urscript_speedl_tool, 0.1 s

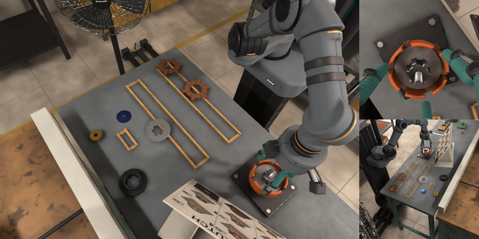R 288 665 227, 0 100 0, -53 -1 -85, 96. Base. Camera 752, 3 85 52, 100 -3 0

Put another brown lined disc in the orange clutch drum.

speedl(in_tool([-0.122, 0.015, -0.095, -0.51, 0.20, -0.09]), a=5)
rq_move(64)
set_base([0.000, 0.000, 0.00])
